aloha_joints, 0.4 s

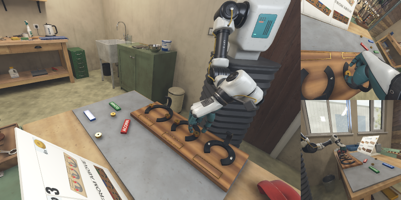R joints 23 2 81 -35 -97 75, 490 -352 77, 0 -1 -100, 13 -99 1, 19, tips 15 23 125, 15 70 126, 6 43 74, -10 40 66, -21 39 60. Torso joints 442. Base. Camera 928 -525 447, -87 -3 -50, -7 100 5
[0.410, 0.039, 1.405, -0.617, -1.685, 1.317, 0.20, 0.015, 0.023, 0.125, 0.015, 0.070, 0.126, 0.006, 0.043, 0.074, -0.010, 0.040, 0.066, -0.021, 0.039, 0.060, 0.442, 0.000, 0.000, 0.000]

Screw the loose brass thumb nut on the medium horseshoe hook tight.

[0.250, 0.118, 1.654, -0.381, -1.477, 0.838, 0.20, 0.015, 0.023, 0.125, 0.015, 0.071, 0.126, 0.006, 0.044, 0.074, -0.009, 0.040, 0.067, -0.021, 0.039, 0.060, 0.442, 0.000, 0.000, 0.000]
